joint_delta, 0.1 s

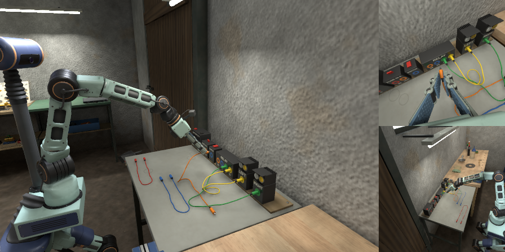R joints 56 19 58 104 -41 31 35, 634 -93 139, 62 -12 -77, -18 -98 1, 10. Torso joints 206. Base. Camera 249 -970 559, 33 89 -30, 93 -36 -3

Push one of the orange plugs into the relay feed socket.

R490575517482484473411490 B500500500
